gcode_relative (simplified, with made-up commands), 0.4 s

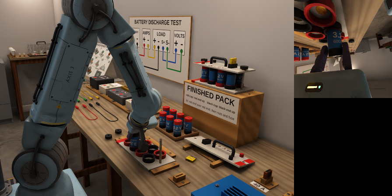R 374 92 66, 0 57 -82, -100 1 0, 38. Camera -21 -648 467, 51 81 -29, 85 -53 0

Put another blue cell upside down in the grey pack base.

G91 G1 X1.1 Y0.6 Z20.9 A-0.6 B0.3 C0.5 S37.5
